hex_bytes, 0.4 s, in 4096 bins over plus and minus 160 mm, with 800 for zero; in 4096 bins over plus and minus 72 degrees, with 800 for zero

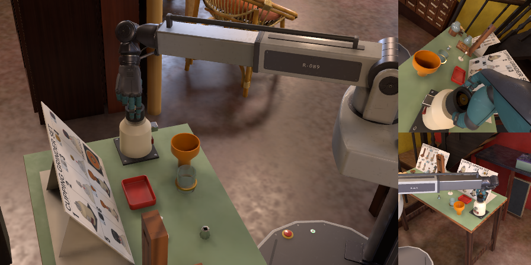R -142 963 1248, -2 100 0, 10 1 -99, 52, tips 15 13 122, 25 80 123, 6 80 123, -8 29 64, -17 31 56. Camera 1132, 4 64 77, 100 -6 0

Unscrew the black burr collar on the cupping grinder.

8088087FE7FE8027406C07DF6CF8448168C78108058A281D8037F080E800800800
